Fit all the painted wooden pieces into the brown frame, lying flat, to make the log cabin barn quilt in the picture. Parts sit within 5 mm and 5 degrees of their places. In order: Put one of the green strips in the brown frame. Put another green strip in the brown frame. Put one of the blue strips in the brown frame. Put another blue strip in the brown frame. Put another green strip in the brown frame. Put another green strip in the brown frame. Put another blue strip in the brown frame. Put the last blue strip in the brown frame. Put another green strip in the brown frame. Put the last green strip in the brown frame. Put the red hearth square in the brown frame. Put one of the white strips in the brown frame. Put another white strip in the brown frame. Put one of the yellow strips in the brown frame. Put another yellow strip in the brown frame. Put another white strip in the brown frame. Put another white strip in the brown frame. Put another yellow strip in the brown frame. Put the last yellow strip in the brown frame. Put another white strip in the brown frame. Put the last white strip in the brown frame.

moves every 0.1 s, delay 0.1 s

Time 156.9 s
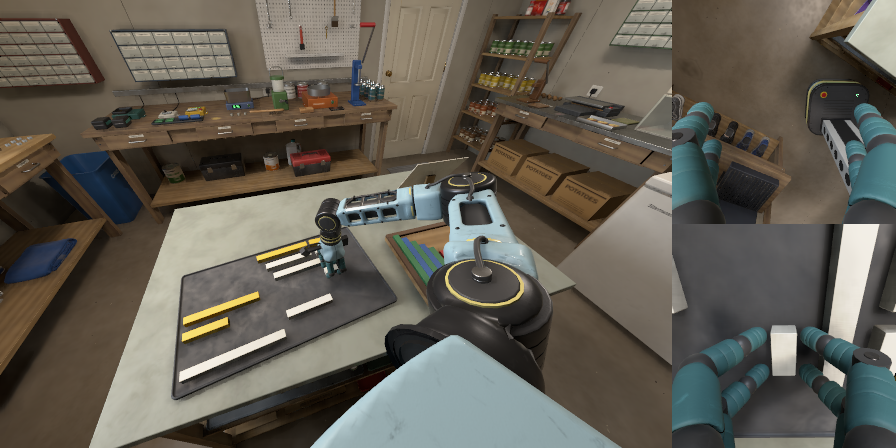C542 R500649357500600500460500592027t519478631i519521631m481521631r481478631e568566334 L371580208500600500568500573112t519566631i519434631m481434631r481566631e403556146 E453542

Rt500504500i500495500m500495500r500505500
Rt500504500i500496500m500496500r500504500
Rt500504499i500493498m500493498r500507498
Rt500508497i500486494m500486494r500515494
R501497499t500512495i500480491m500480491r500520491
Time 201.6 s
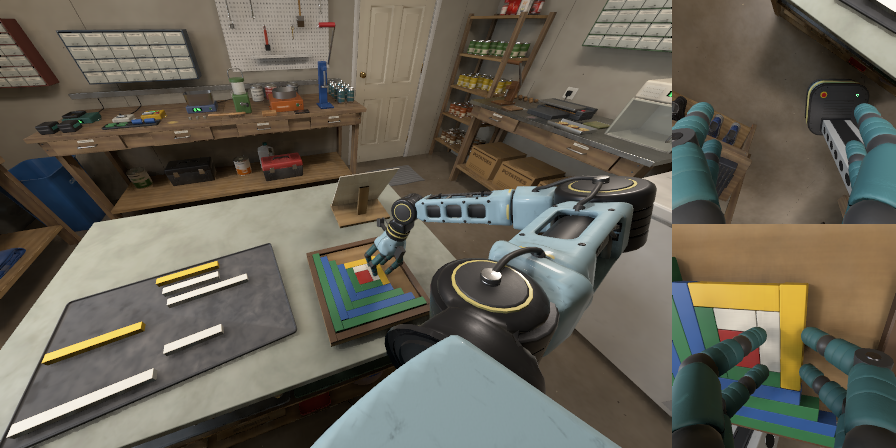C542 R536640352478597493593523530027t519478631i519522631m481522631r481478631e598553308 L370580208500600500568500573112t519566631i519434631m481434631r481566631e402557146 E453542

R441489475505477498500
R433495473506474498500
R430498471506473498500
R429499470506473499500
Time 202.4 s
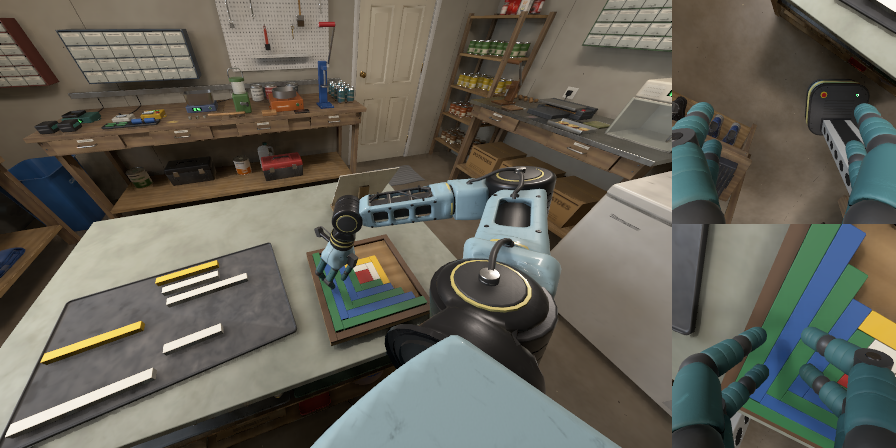C542 R499635337486599495567513573027t519478631i519522631m481522631r481478631e580559327 L370579208500600500568500573112t519566631i519434631m481434631r481566631e402556147 E453542

R429498471505473498500
R429499471505473498500
R429499470504473498500
R429499470504472498500
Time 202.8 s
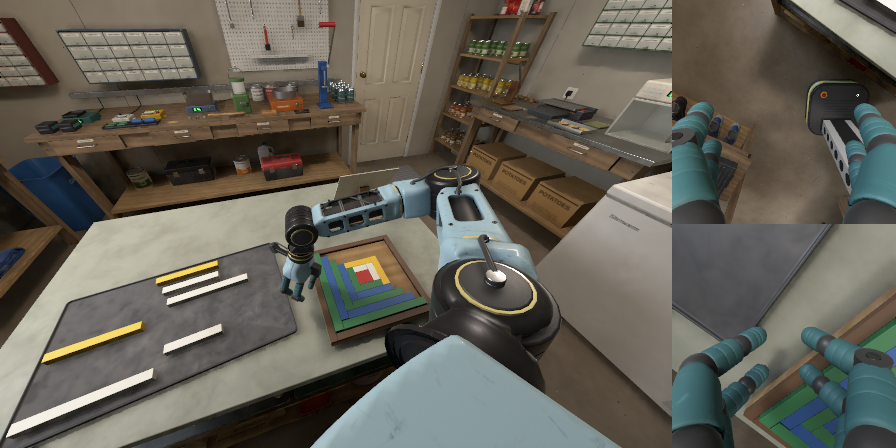C542 R477635328490599497543507590027t519478631i519522631m481522631r481478631e557564337 L371580208500600500568500573112t519566631i519434631m481434631r481566631e403556146 E453542

R429499470503472498500e417507499
R430499470503472498500e419503492
R430499471503472499500
R430499471503472499500
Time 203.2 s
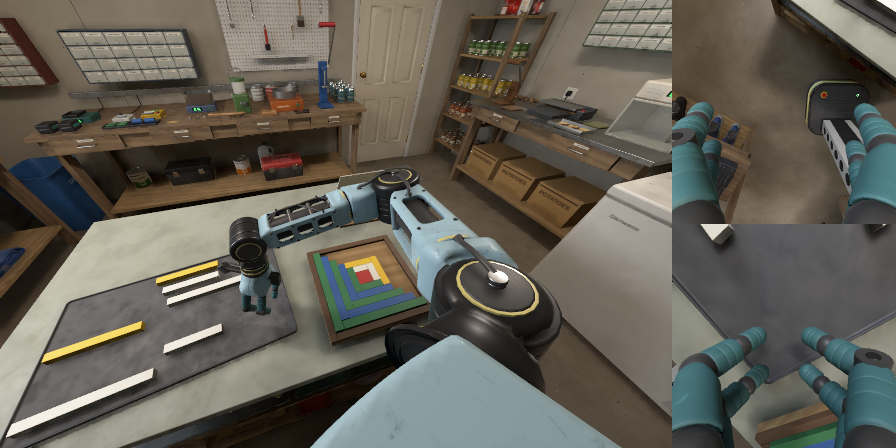C542 R454635319494600498514503599027t519478631i519522631m481522631r481478631e531567339 L371580208500600500568500573112t519566631i519434631m481434631r481566631e403556146 E453542

R429498471502472499500
R430499471502473498500
R431502471502473498500
R436506474502475498500
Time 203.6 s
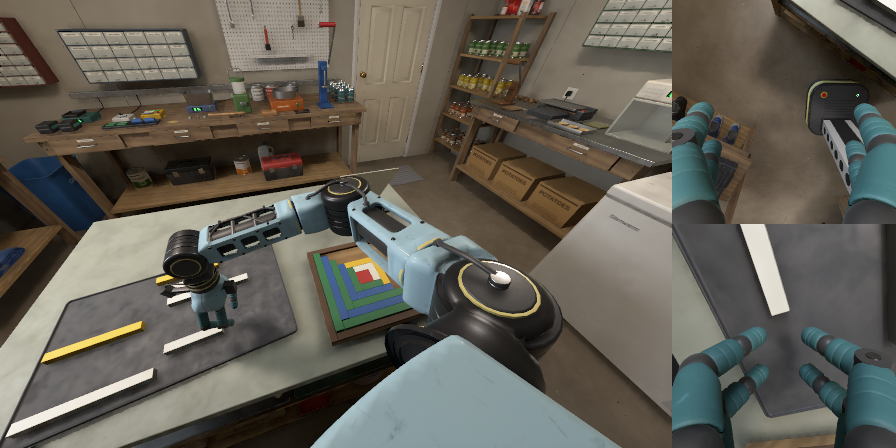C542 R432635310498600499484501599027t519478631i519522631m481522631r481478631e507568330 L371579208500600500568500573112t519566631i519434631m481434631r481566631e403556146 E453542

R453516480501481499500
R473523488e470509467
R490521496501495501500
R498514500
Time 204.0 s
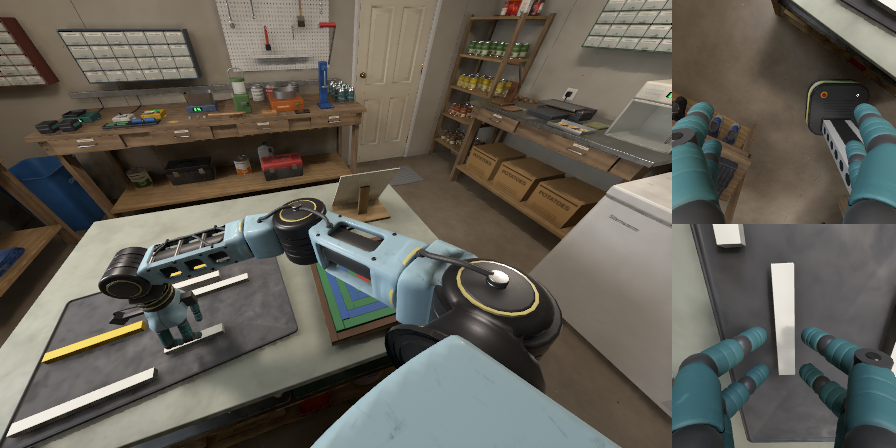C542 R416639303501600500462501592027t519478631i519522631m481522631r481478631e490570316 L371580208500600500568500573112t519566631i519434631m481434631r481566631e404556147 E453542

hold
hold
R501500501500500501500
hold
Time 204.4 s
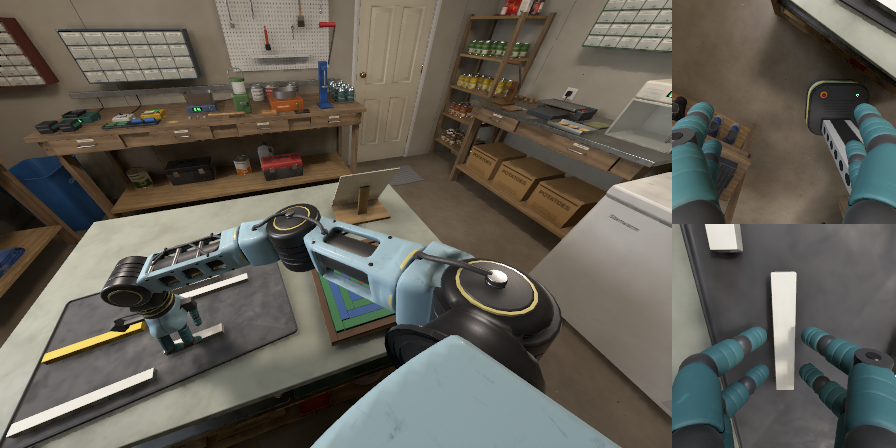C542 R414642303500600500460500592027t519478631i519522631m481522631r481478631e489571314 L371579208500600500568500573112t519566631i519434631m481434631r481566631e403556146 E453542

R502500501
R502506500
R501512500
R501517500
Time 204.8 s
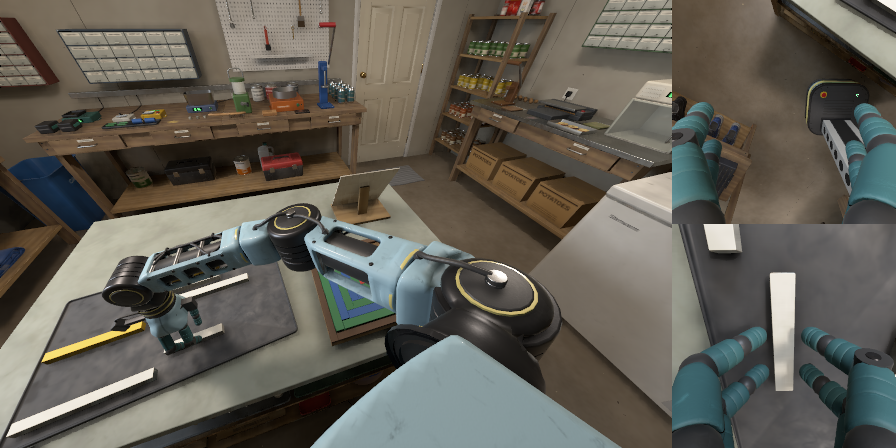C542 R414643303500600500460500592027t519478631i519522631m481522631r481478631e489571315 L371580208500600500568500573112t519566631i519434631m481434631r481566631e403556146 E453542

R501518500
R501513500
R501507500
hold
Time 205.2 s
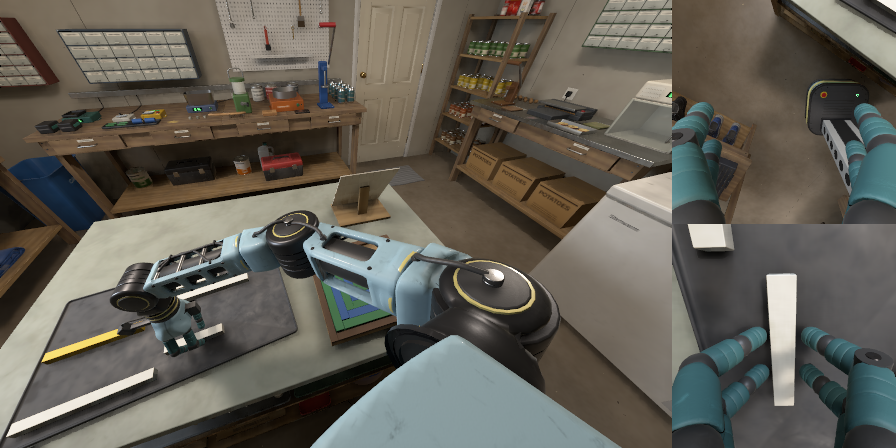C542 R414648303500600500460500592027t519478631i519522631m481522631r481478631e488574313 L371580208500600500568500573112t519566631i519434631m481434631r481566631e403556146 E453542

hold
hold
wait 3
R503499500
hold
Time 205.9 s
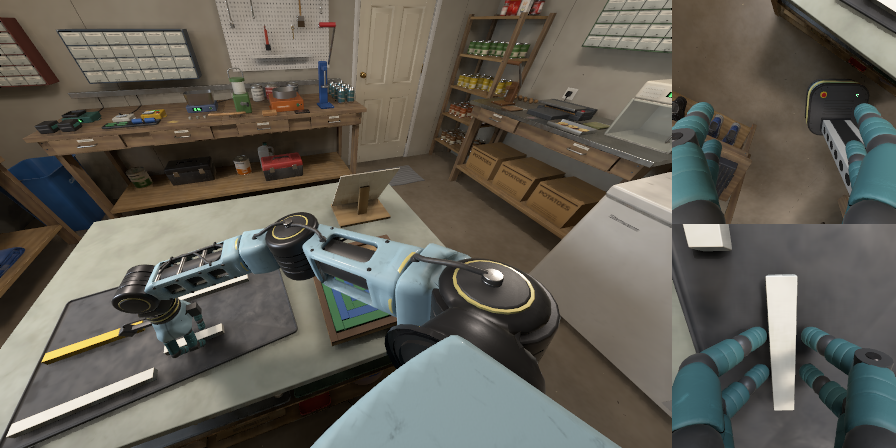C542 R414649303500600500460500592027t519478631i519522631m481522631r481478631e488574312 L371580208500600500568500573112t519566631i519434631m481434631r481566631e403556146 E453542

hold
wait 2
R501500500t500505500i500496501m500496501r500504501
hold
Rt500505500i500496500m500496500r500504500
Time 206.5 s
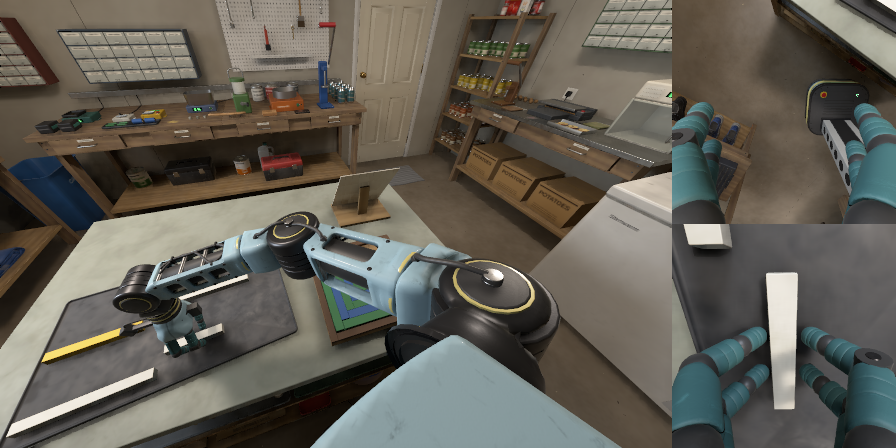C542 R414649303500600500460500592026t519479631i519521631m481521631r481479631e489574313 L371580208500600500568500573112t519566631i519434631m481434631r481566631e403556146 E453542

Rt500502500i500497500
Rt500505498i500492497m500492497r500508497
Rt500510496i500484494m500485494r500515494
Rt500513494i500480491m500480492r500519492
Rt500512495i500481492
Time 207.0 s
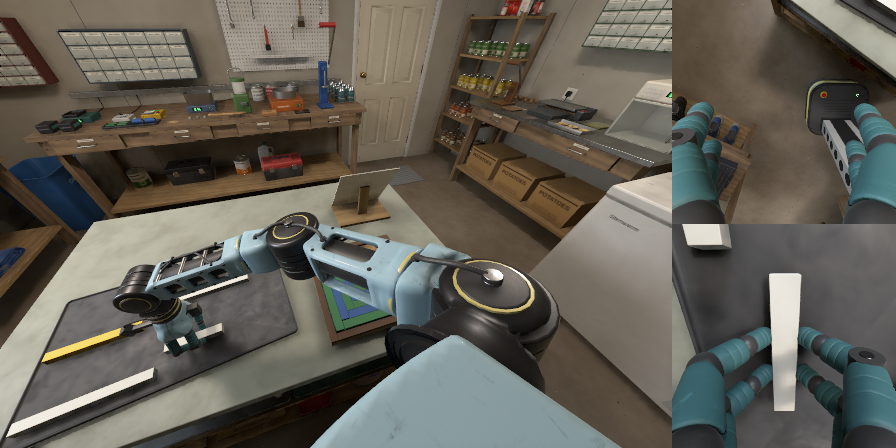C542 R414649303500600500460500592016t519484631i519517631m481517630r481484630e488574313 L371580208500600500568500573112t519566631i519434631m481434631r481566631e403556146 E453542

R502491500
R502478500m500482493
R507466504
R517459510
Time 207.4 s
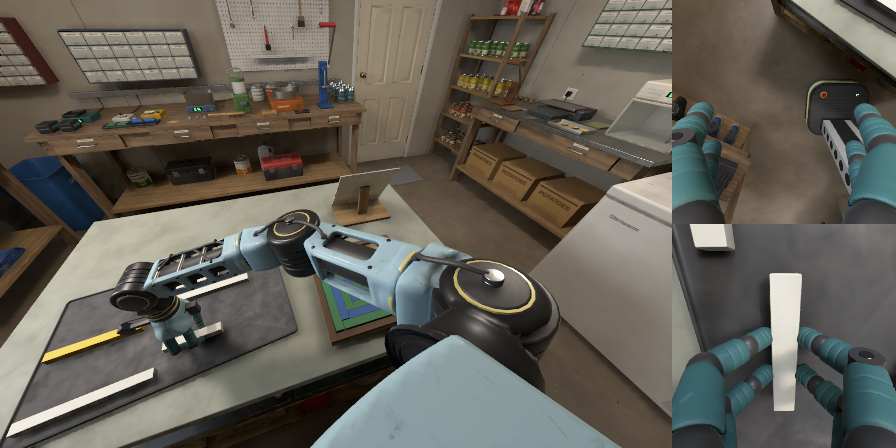C542 R414645303500600500460500592016t519485630i519517631m481516631r481484630e489574313 L371580208500600500568500573112t519566631i519434631m481434631r481566631e403556146 E453542

R530464519e527482533
R545476528499501500500e539484540
R556488535499502499500
R562496539
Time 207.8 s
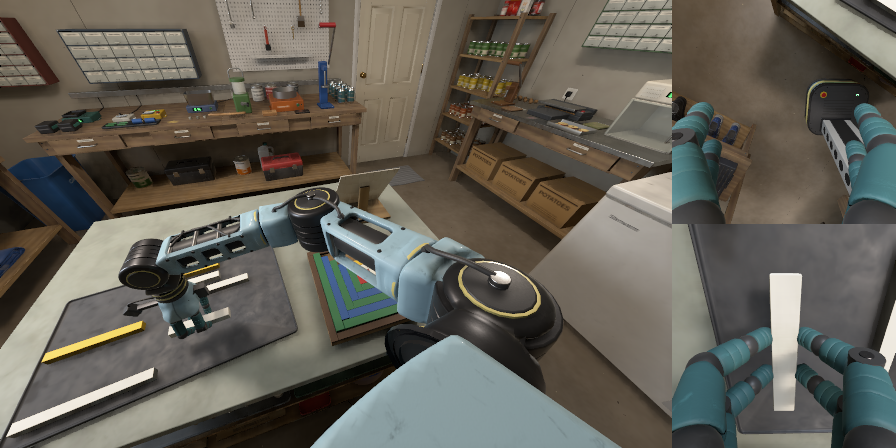C542 R423635309499600501461499592016t519485630i519517631m481516631r481484630e496568323 L371580208500600500568500573112t519566631i519434631m481434631r481566631e403556146 E453542

R564499540499502499500
R564500540500502499500
R565500540500502499500
R565500540500502499500e562495518
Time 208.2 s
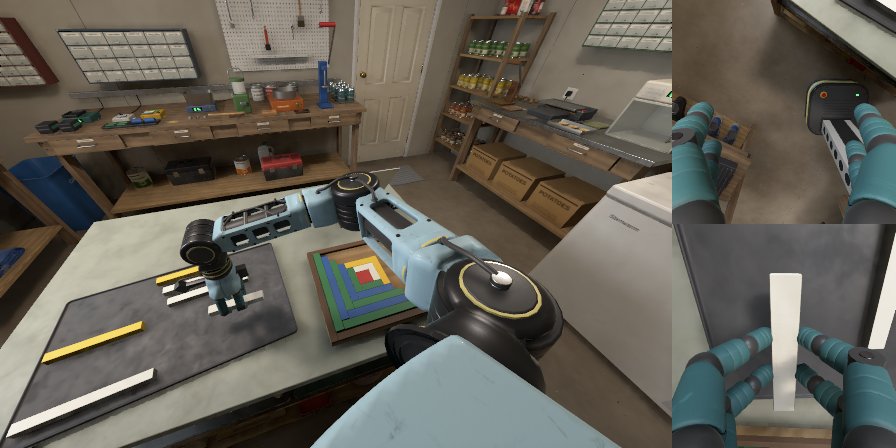C542 R442635321499600500463499593016t519485630i519517631m481516631r481484630e515566334 L371580208500600500568500573112t519566631i519434631m481434631r481566631e403556146 E453542

R565500540499502499500e562494513
R565500540499502499500e562491509
R565501540499502499500
R565501540500502499500
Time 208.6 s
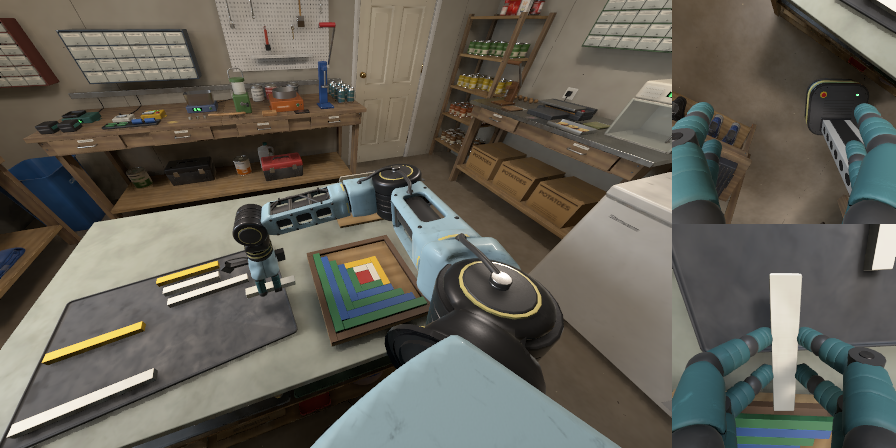C542 R461635334499600500464500593016t519485630i519517631m481516631r481484630e535565339 L371580208500600500568500573112t519566631i519434631m481434631r481566631e403556146 E453542

R564500540500502499500
R564500540500503499500
R564500540
R564500540
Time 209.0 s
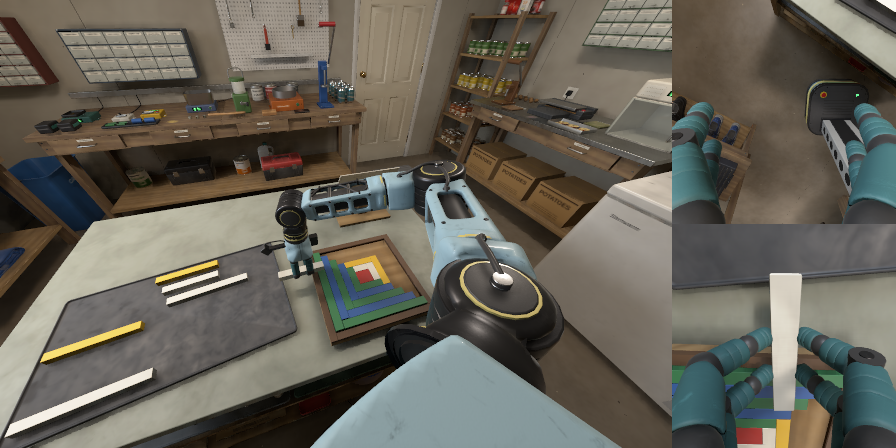C542 R481635346499600500467500594016t519485630i519517631m481516631r481484630e554562338 L371579208500600500568500573112t519566631i519434631m481434631r481566631e403556146 E453542

R564500540500502499500
R564500539
R563500539500502499500
R563500539500502500500
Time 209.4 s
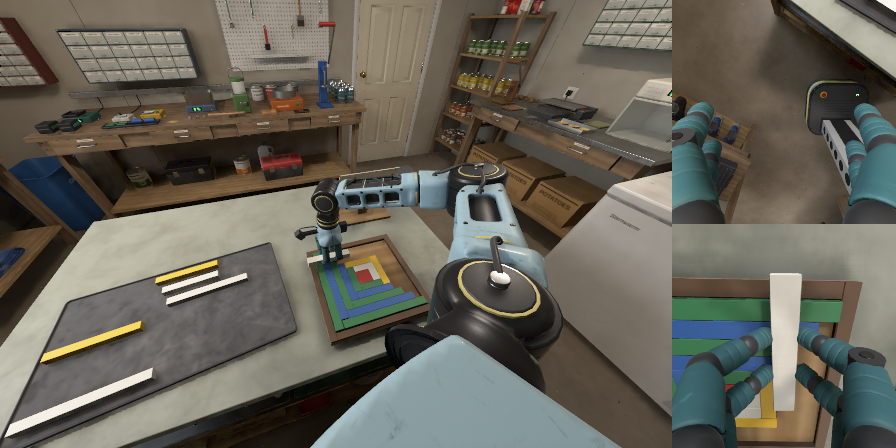C542 R500635359499600499468500595016t519485630i519517631m481516631r481484630e569561334 L371579208500600500568500573112t519566631i519434631m481434631r481566631e403556146 E453542

R556507535501502500500
R544519527501502500500
R528527517
R514529508
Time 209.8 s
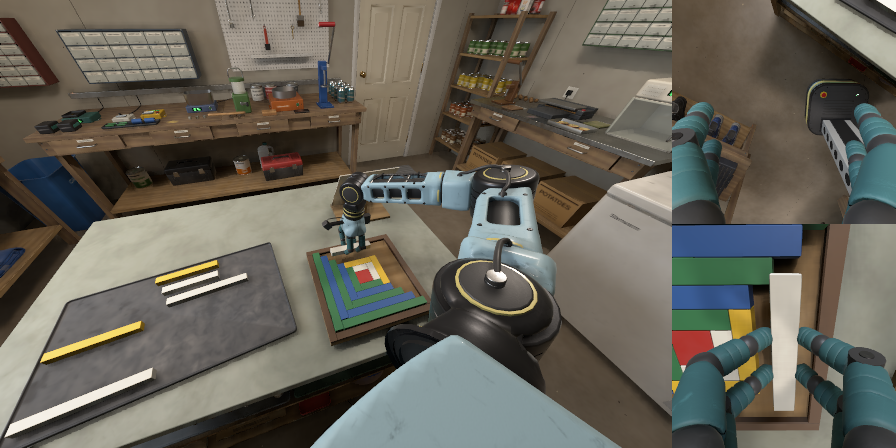C542 R517638369499600499470500595016t519485630i519517631m481516631r481484630e578560329 L370579208500600500568500573112t519566631i519434631m481434631r481566631e402556147 E453542

R505522503
R502513500
R501505499
hold
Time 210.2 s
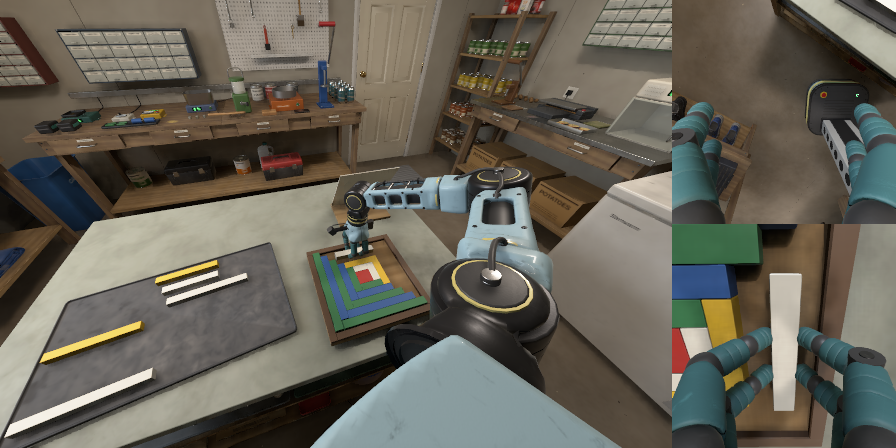C542 R519645371499600500471500596016t519485630i519517631m481516631r481484630e577561329 L371579208500600500568500573112t519566631i519434631m481434631r481566631e403556146 E453542

hold
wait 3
Rt500506498i500490497m500491497r500509497
Rt500499500i500499500m500501500r500501500
Rt500498500i500502500m500502500r500498500
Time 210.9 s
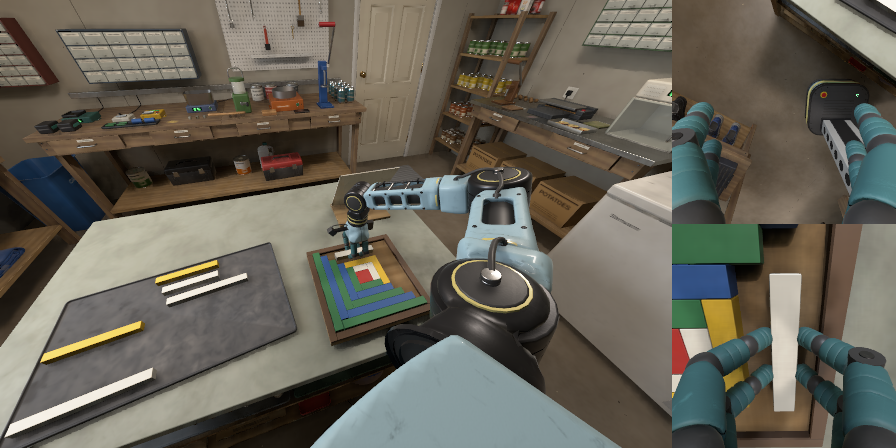C542 R519645371499600500471500596016t519484630i519517631m481516631r481484630e577561329 L371579208500600500568500573112t519566631i519434631m481434631r481566631e402556147 E453542

Rt500497500i500504500m500503500r500496500
hold
Rt500498500m500502500
Rt500498500
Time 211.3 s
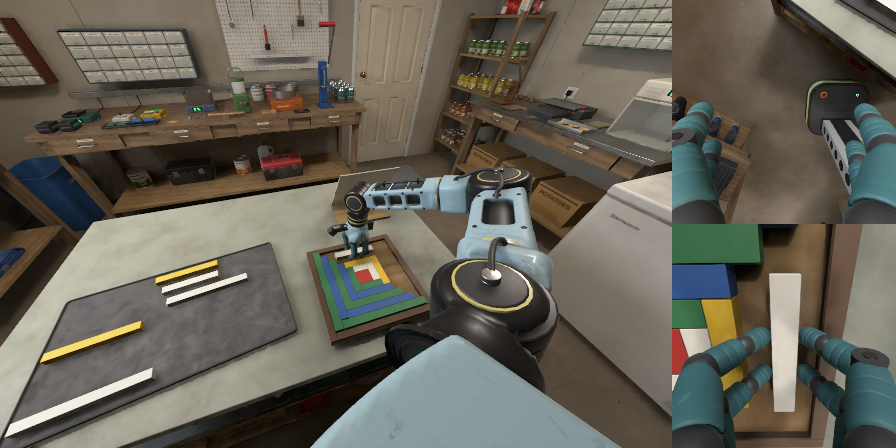C542 R519645371499600500471500596022t519481630i519520631m481519631r481480630e577561329 L371579208500600500568500573112t519566631i519434631m481434631r481566631e402556146 E453542

Rt500498500m500502500r500499500
R500497501493500497500
R500492504482500494500e472502516
R499490503477500493500t500499500r500499500
R499491497482500495500
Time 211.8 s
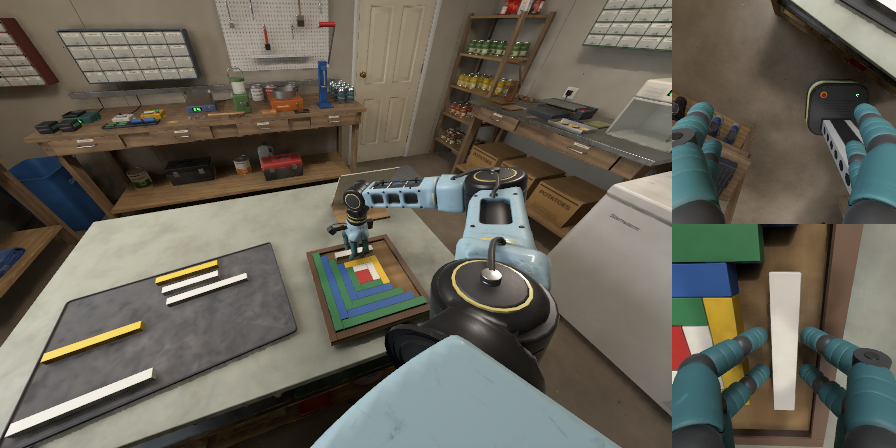C542 R519645371502600494471506595026t519479630i519521631m481522631r481479630e574561331 L370579208500600500568500573112t519566631i519434631m481434631r481566631e402556147 E453542

R500495487
R502497479
R503498478
R501499482
